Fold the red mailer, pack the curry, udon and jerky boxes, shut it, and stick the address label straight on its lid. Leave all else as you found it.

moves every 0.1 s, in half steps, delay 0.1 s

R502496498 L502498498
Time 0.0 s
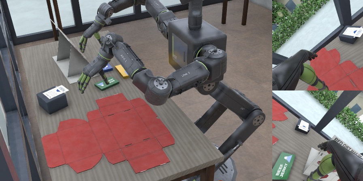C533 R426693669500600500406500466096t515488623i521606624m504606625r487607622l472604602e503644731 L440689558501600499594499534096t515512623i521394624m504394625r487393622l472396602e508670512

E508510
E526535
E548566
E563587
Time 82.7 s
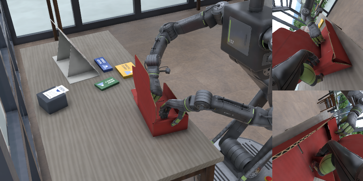C533 R500739590454587481545504411000t519531621i521545624m505539621r488547622l472588610e533686689 L521727539457590496549520415037t515478624i521424625m504428625r487430622l473428609e621707507

L500512500518464503500
L498516499525456503500
L498518495512478498500
L493520491495504491500
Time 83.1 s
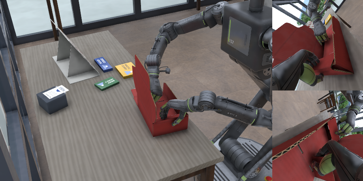C533 R500739590454587481545504411000t519531621i521545624m505539621r488547622l472588610e533686689 L521728540455589498563530428037t515479624i521425625m504428625r487430622l473428609e626711509

L491522490485520488500
L493524491485520488500
R504536501 L497522492491510490500
hold
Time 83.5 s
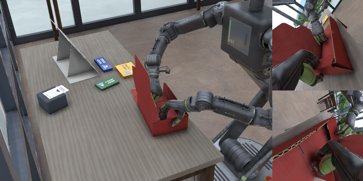C533 R500739590454587480545504411000t519531621i521545624m505539621r488547622l472588610e533686689 L520729540458591496557523421038t515479624i521425625m504428624r487430622l473428609e622709508

hold
hold
hold
hold
hold
hold
hold
hold
hold
hold
hold
hold
hold
L499520491
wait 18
L502532490492522493500
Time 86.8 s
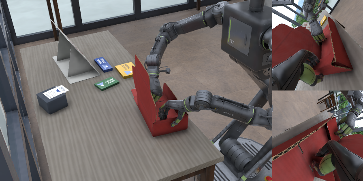C533 R500739590454587480545504411000t519531621i521545624m505539621r488547622l472588610e533686689 L520729540459591496556521420038t515479624i521425625m504427624r487430622l473428609e621708508

L506544490485546490500
L507552488486548486500
L506560490490538483500
L507566488494522478500
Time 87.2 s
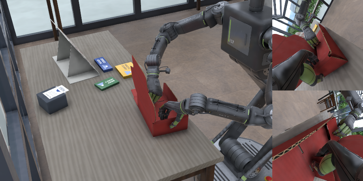C533 R500739590454587480545504411000t519531621i521545624m505539621r488547622l472588610e533686689 L520731540459591502531516406043t515479624i519420625m502422625r487430622l473428609e617705507

L506570485497508475500r500501500
L507564483495502479500r500501500
L509556482491500484500
L509544482r501502500
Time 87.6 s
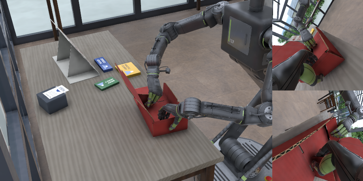C533 R500739590454587480545504411000t519531621i521545624m505539621r488547622l472588610e533686689 L520734541466594506525516405044t515479623i519419625m502420626r487427622l473428609e612704508

R504534501 L508538484490498487500r501502500
R504526501 L508534484
R503516503 L508532484r501502500
R503506503 L508530484
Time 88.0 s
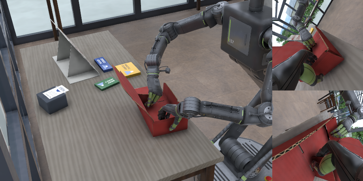C533 R500739590454587481545504411000t519531621i521545624m505539621r488547622l472588610e533686689 L520734540467594505526514404044t515479623i519418625m502420626r487427622l473428609e611704508

R504498501 L510528485491500490500
R503498499t500523491m500496497 L507520488
L506512491
L507510494
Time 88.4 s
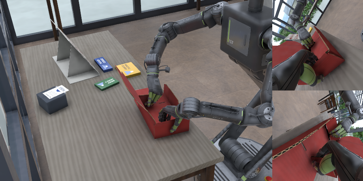C533 R500738591456588481546504411000t519532622i521545624m505541622r488547622l472588610e533685690 L521736539469595503526511404044t515480624i520421625m503423626r488428622l473428609e612703507

L507508494
L505506493497498497500t500497500i501503500r500501500
Rm501494496 L501494496t500496500i500504500m500506499l500502500
L503492499t500496500i500504500m500506499r500501500l500503500
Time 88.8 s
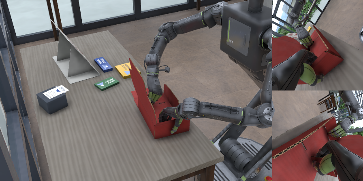C533 R500738590456588481546504411000t518532622i521545624m504542622r488547622l472588610e533685690 L522737538471596501527509404037t515479624i521424625m504428626r488429622l473429609e612703507

Lt500495499i500504500m500506499r500502500l500503500
Lt500493499i500504500m500506499l500503500
Lt501491498i500505499m500506499l500503500
Lt501490498i500505499m500506499r500502499l500503500
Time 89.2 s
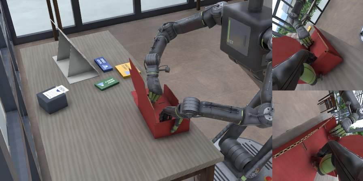C533 R500738591456588481546504411000t518532622i521545624m505542622r488547622l472588610e533685690 L522736538471596501527509404029t515476624i521430625m504433625r488431622l473432609e612703507

Lt501489498i500504499m500505499l500503500
L502496505t500489498i500504500m500505499
L504494506t500489498i500504500m500506499l500502500
Lt500488497i500504499m500507498l500502500
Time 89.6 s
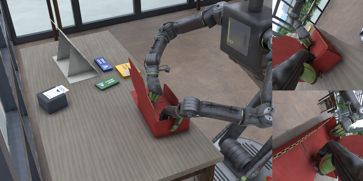C533 R500738591456588481546504411000t519532622i521545624m505541622r488547622l472588610e533685690 L522736538471596501527509404019t516470623i521435624m504437625r488433621l472436609e612703507

Lt501487497i500505499m500507498l500503500
Lt501487496i500505499m501507498r500501500l500503500
Lt501487496i500505499m501507498l500503500
Lt500487496i500505499m500507498l500503500
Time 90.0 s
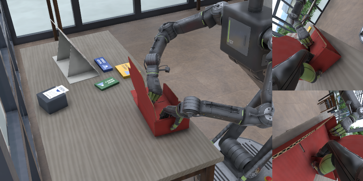C533 R500738591456588481546504411000t519532622i521545624m505540622r488547622l472588610e533685690 L522736538471596501527509404008t516464622i521441623m504442624r488433621l472439609e612703507

Lt500487496i500504499m500506498r500501500
Lt501486495i500505499m500507498l500502500
R503500499 L501496503t501484494i500506498m501508497r500501500l501502499
L501494503t501482493i499506498m501509497r500501500
L499492502t501481493i499507498r500502500
L500492500t501480492i499508497m500509496
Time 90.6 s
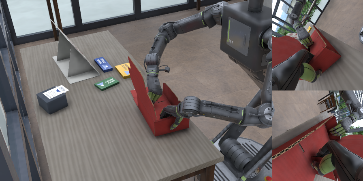C533 R500738591456588481546504411000t519532622i521545624m505540621r488547622l472588610e533685690 L522735538471596501527509404004t516463622i521444623m505444625r488435621l472441609e612703507

L502490501t502478491i500509497m500511496r500502500
L502490501t502477490i500510496m500511495r500502500
Lt502476490i500511496m500512495r500502500
Lt502474488i499512495m500513494r500502500
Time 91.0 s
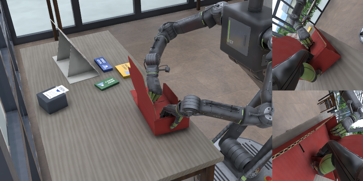C533 R500738591456588481546504411000t519532622i521545624m505540621r488547622l472588610e533685690 L522734538471596501526509404004t516463623i521444624m504444626r488437621l472441609e612702507

hold
Lt503472487r500502499
L502498501501498503500t503474488r500502499
L503506499501498513500t502478491i500510496m502512494r500501500l501501500
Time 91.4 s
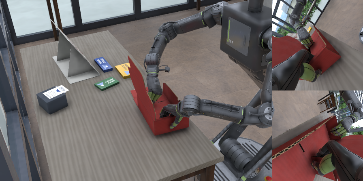C533 R500738591456588481546504411000t519532622i521545624m505540621r488547622l472588610e533685690 L522734538471596501526509404003t515463623i520444624m502444626r488439621l472441609e612702507

L504514500502496522500t502482493i500508497m502511495
L506518500502496527500t501484494i500506498m502510495
L506518500502496527500t501486495i500505498l500502499
Rm501494496 L504518500502496527500t501487496i500504499
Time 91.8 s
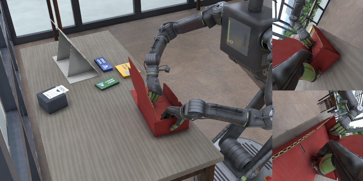C533 R500738591456588481546504411000t519532622i521545624m505540621r488547622l472588610e533685690 L522737538459591501527513405004t515463623i520444624m503444627r488440621l472440609e618706507

L504520500501494524500t501488497m501509496
L504518500t501489497i500503499
L503516499t502489497l502503499
L501514498500500500500i500502499
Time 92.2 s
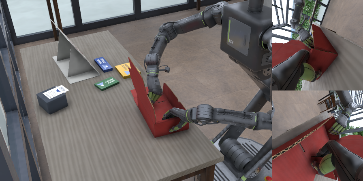C533 R500738591456588481546504411000t519532622i521545624m505540622r488547622l472588610e533685690 L522738538445583501527519405004t513464623i520445624m504444627r488440621l470438609e626710508

Lt503490497
hold
L502514501l502503499
L502518501
L503524499
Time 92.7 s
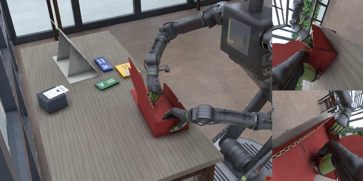C533 R500738591456588481546504411000t519532622i521545624m505540622r488547622l472588610e533685690 L522738538444583501526519405005t514464623i520444624m504444627r488440621l471438609e626710508

L503530499l502502500
L503532499501500496500
L503534499t504489497m500507497l501501500
L503538499
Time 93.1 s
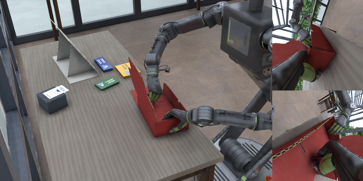C533 R500738591456588481546504411000t519532622i521545624m505540622r488547622l472588610e533685690 L522740538443582501526519405005t512464623i520444624m504444626r488440621l472438610e626710509

L503538499
L503540499
hold
L503540499
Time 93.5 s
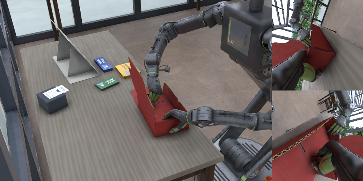C533 R500738591455588481546504411000t519532622i521545624m505540622r488547622l472588610e533685690 L522740538444583501527520406005t512464623i520444624m503444626r488440621l472438610e626711509

hold
hold
L503540499
L503544499
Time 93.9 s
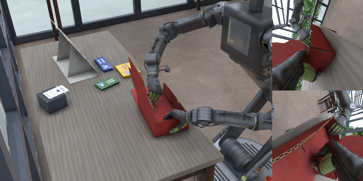C533 R500738591455588481546504411000t519532622i521545624m505540622r488547622l472588610e533685690 L522740538444583501527520406005t512464623i520444624m503444626r488440621l472438610e626711509

hold
hold
hold
Rt499523491m501493495 L503544499
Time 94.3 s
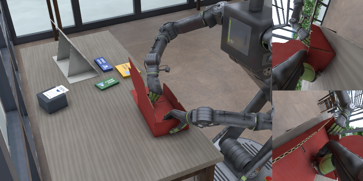C533 R500738591455588481546504411000t519532622i521545624m505540622r488547622l472588610e533685690 L522740538444583501527520406005t511464623i520444624m503444626r488440621l472438610e626711509

hold
hold
L503544499
R499498497t499518495i498488494m501495497
R499488497t500506498i499496498m500498499
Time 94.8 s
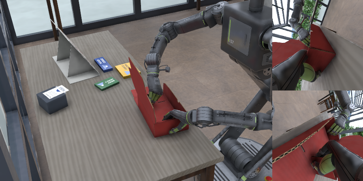C533 R500738591456588481546504411000t519531622i521545624m505540622r488547622l472588610e533685690 L522740538444583502527520406005t511464623i520444624m503444626r488440621l472438610e626711509

R499480497t500499500i500501500m500501500r500501500
R499484497t500497500i500503500m500503500r500504500l500503499
R499488497t500496500i501507502m500505501l500504499
R499468497t498483501i501524501m500528503r498526502l499512495
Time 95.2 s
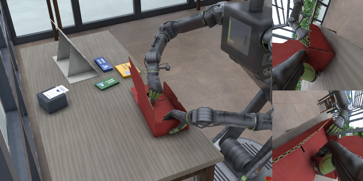C533 R501735591456588481546504411001t519529622i521547624m504542622r488548622l472589609e532684690 L522741538444583502527520406005t511464623i520444624m503444626r488440621l472438609e626711509

R501442498t497468501i500537501m500539503r498534501l500510496 L504542501
R508422501t497461499i499535500m500540502r499539499
R515418506501504498500t498477500i499532500m500535501r500527499l501504498
R516438524498520493500t499490499m500522500r501515499 L504544501
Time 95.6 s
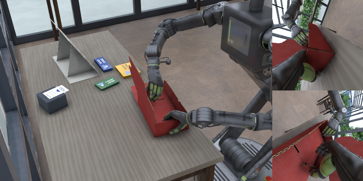C533 R502725591455587481546504411069t516497624i521583626m504580626r486584623l472599605e531680692 L522741538445583501527520406005t511464623i520445623m503444626r488440621l472439609e626711509

R514466540494538487500m500513499r501512499l500504497
R510486545491550484500t500501501i500504499
R505492541491556484500
R504496538492560482500
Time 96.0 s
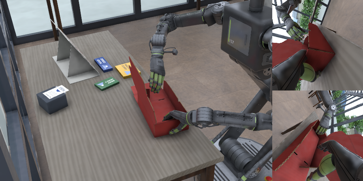C533 R506715599458590488523498403096t515488623i521601626m504603626r487604622l473602604e534676700 L522741538445583501528519406005t511464623i520445623m503444626r488440621l472439609e625711509

R502498538492560482500
R502502539492560482500e519500529
R499504540492560482500
R499508540492558482500
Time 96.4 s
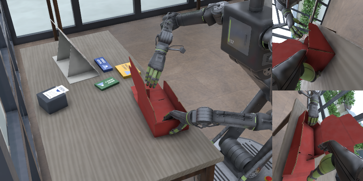C533 R507715609467594499478491403096t515489623i521604625m504604626r487605622l473601604e539677707 L522741538445584501528519406005t511464623i520445623m503444626r488440621l472439609e625711509

R497512540490558481500 L503546499
R499516536490558481500l499502499
R499522536492560482500
R499528530494560483500
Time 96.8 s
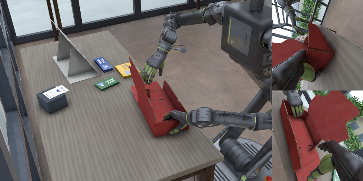C533 R508717618481598503438490422096t515489623i521604625m504604626r487605622l473601604e542679711 L522741538445584501528519406005t511464623i520445623m503444626r488440621l472439609e625711509

R499534525492560482500
R502538518492560482500
R504544512494554483500e500526485
R507554505496534490500e504524489
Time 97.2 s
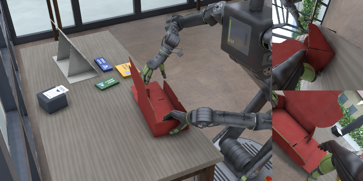C533 R509724625495600501410496457096t515489623i521604625m504604626r487605622l472602604e544684710 L522741538445584501528519406005t511464623i520445623m503444626r488440621l472439609e625711509

R510558502500514496500
R507538498
R501514498
R496504499500500500500
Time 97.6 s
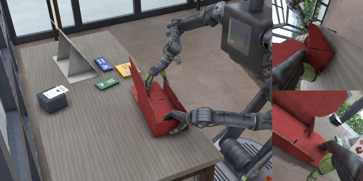C533 R511734626500600500404500472096t515489623i521604625m504604626r487605622l472602604e545688709 L522741538445584501527519406005t511464623i520445623m503444626r488440621l472439609e625711509

hold
R497500497
R498502493
R502510473
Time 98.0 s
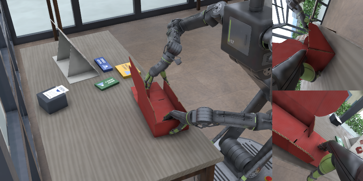C533 R511734626500600499404500472096t515489623i521604625m504604626r487605622l472602604e545689709 L522741538445584501528519406005t511464623i520445623m503444626r488440621l472439609e625711509

R506518453
R501516449
R492510456503498499500
R477506467
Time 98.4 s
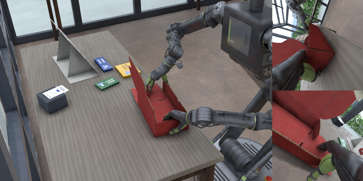C533 R512737619500600499404500473096t515489623i521604625m504604626r487605622l472602604e544693702 L522741538445584501528519406005t511465623i520445623m503445626r488440621l472439609e625711509

R464504473
R457500472
R459494469t500501500
R471490460e481496462
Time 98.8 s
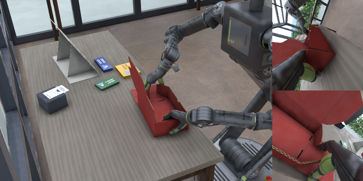C533 R506737613500600500404500472096t515489623i521604625m504604626r487605622l472602604e541695696 L522741538445584500528519406005t511465623i520445623m503445626r488440621l472439609e625711509

R482488454t501501501e481498460
R495494459e486504464
R503500467t501501500
R506502468
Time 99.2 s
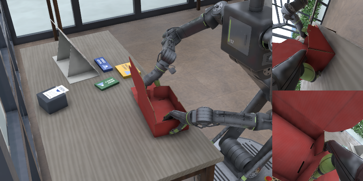C533 R503735605501600500404501472096t515490624i521604625m504604626r487605622l472602604e537694688 L522741538445584501528519406005t511465623i520445623m503445626r488440621l472439609e625711509

R507500466
R507500466
R507502466t500500499
R507502466500500500500t500498499
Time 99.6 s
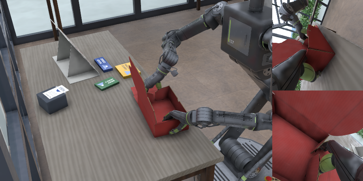C533 R504735599501600500404501472096t515490623i520604625m504604626r487605622l472602604e536696682 L522741538445584501527519406005t511465623i520445623m503445626r488440621l472439609e625711509

R506502468t502497499i502500500
R504502474t505495499
R502502479t506496499i502502500
R501502487t506496499
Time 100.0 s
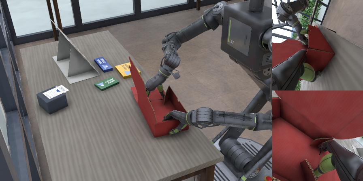C533 R506735593500600500404500472096t512489622i521603625m504604626r487605622l472602604e535698675 L522741538445584501527520406005t511465623i520445623m503445626r488440621l472439609e625711509

Rt505497499
Rt504498499i501502499
Ri501503499
Ri501504499
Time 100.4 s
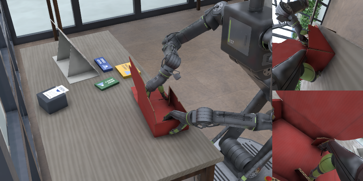C533 R506735592500600500404500472096t516487622i521602626m504604626r487605622l472602604e535698675 L522741538445584501527520406005t511465623i520445623m503445626r488440621l472439609e625711509

Ri501505498
hold
Rt500498500i501504499
R497500497t500498499i500504499
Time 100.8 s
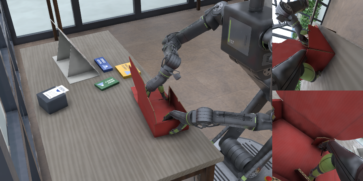C533 R506735592500600500404500472096t517488622i522604625m504604625r487605622l472602604e535698675 L522741538445584501527520406005t511465623i520445623m503445626r488440621l472439609e625711509

R496500500
R489502522t500498499i500501499
R484502545t499499500
R481496564i499501500e505482562
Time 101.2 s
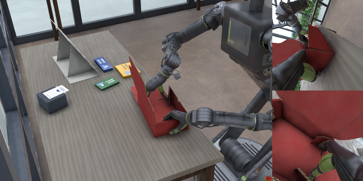C533 R506735593500600500404500472096t517487621i522605624m504604625r487605622l472602604e536697677 L522741538445584502527520406005t511465623i520445623m503444626r488440621l472439609e625711509

R476490577t499499499i499500500m497500500e506474571
R479476580t499501501m499500500e510468577
R482472579t499503502i500498501
R486480551
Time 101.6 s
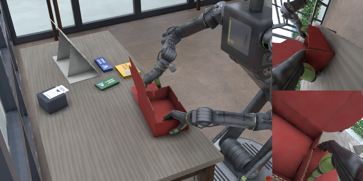C533 R502731611500600500404500472096t515487622i521605624m504604625r487605622l472602604e538691696 L522741538445584501527519406005t511464623i520445623m503444626r488440621l472439609e625711509

hold
hold
hold
hold
